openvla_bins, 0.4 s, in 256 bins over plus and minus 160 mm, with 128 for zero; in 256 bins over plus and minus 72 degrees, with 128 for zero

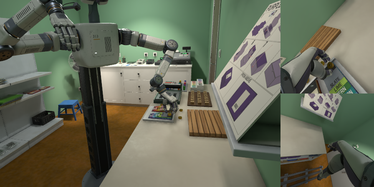R -281 -185 756, 5 95 29, 64 20 -74, 96, tips 15 -12 123, 21 106 124, 4 106 125, -13 107 122, -28 104 102. L 196 123 1247, 3 96 29, -86 -12 49, 31, tips 15 -24 124, 23 -70 125, 7 -70 125, -10 -40 66, -22 -39 60. Base. Camera 559, -5 -95 -29

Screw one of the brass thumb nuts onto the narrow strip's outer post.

128 128 128 128 128 128 255 128 128 128 128 128 128 128 128 128 128 128 128 128 128 128 128 132 130 125 41 101 82 128 128 128 128 128 128 128 128 128 128 128 128 128 128 128 128 128 128
